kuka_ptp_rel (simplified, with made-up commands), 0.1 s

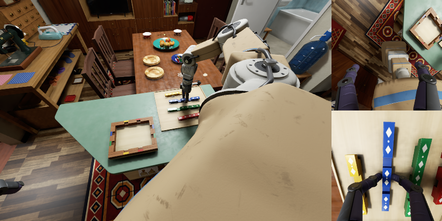R joints 87 75 -124 77 -53 7 -40, 278 -599 28, -1 0 -100, -70 72 1, 20, tips 0 -18 146, 0 18 147. L joints 146 18 -101 117 -69 49 -77, 274 134 397, 0 0 -100, 0 -100 0, 126, tips 0 75 146, 0 -74 147. Torso joints 559. Base. Head -55 52. Camera 60 -65 622, 35 -51 -79, -82 -57 0

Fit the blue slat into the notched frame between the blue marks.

R: GRIP(2.0)
R: SET_thumb({thumb_x 0.0, thumb_y 1.0, thumb_z -0.4})
R: SET_index({index_x 0.0, index_y -1.6, index_z -0.9})
